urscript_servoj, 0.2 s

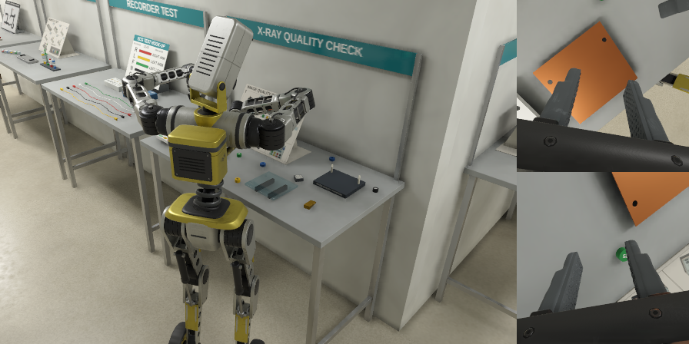R joints 96 14 -106 106 -109 60 145, 420 59 121, 30 26 -92, 66 64 40, 45. L joints 101 47 -98 80 -63 83 -45, 505 210 215, -7 -36 -93, -97 -20 14, 45. Torso joints 470. Base. Camera -1274 -550 984, 84 24 -49, 27 -96 0
servoj([1.6733, 0.2394, -1.8458, 1.8456, -1.8979, 1.0555, 2.5293]) # right
rq_move(151) # right
servoj([1.7571, 0.8120, -1.7087, 1.3947, -1.0989, 1.4496, -0.7881]) # left
rq_move(151) # left
set_torso([0.470])
set_base([0.000, 0.000, 0.0000])

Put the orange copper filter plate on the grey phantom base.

servoj([1.6057, 0.0656, -1.8680, 1.6682, -2.0226, 0.9882, 2.4426]) # right
servoj([1.6508, 0.8598, -1.7388, 1.2871, -1.0562, 1.3897, -0.6247]) # left
set_base([0.000, 0.000, -0.0003])
